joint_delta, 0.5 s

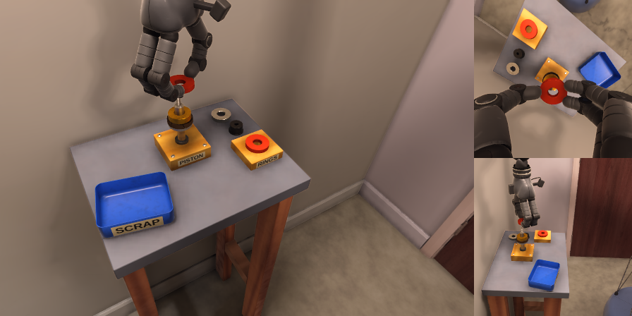R joints 121 15 -119 90 -70 30 56, 826 -17 165, 0 0 -100, -28 96 0, 36, tips 0 -31 159, 15 27 160, -15 28 160. Torso joints 598. Camera 428 280 476, 47 -54 -70, -72 -69 5

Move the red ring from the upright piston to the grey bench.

R469523506602535433528485t500518491i500486493m500485494
